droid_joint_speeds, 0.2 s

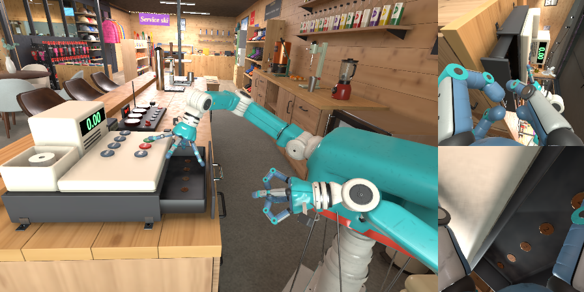R joints -1 112 20 94 -79 76 69, 463 -567 60, 43 -13 -89, -46 82 -34, 126, tips 0 -105 98, 104 0 100, 0 103 102, -104 0 100. L joints 90 18 -53 93 -135 41 81, 499 -205 100, 41 -88 -24, 70 14 70, 6, tips 0 0 123, 19 0 91, 0 -19 91, -19 0 91. Torso joints 274. Camera 914 17 432, -70 -59 -41, -66 75 5

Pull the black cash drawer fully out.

[-0.10, 0.26, -0.08, -0.13, 0.17, 0.21, -0.48, 0.00, 0.000, 0.000, 0.000, 0.000, 0.000, 0.000, 0.000, 0.004, -0.007, 0.000, 0.000, 0.000, -0.10, -0.31, 0.01, -0.40, -0.39, -0.39, 0.06, 0.95, 0.000, 0.000, 0.000, 0.000, 0.000, 0.000, 0.000, 0.000, 0.000, 0.000, 0.000, 0.000, -0.003]
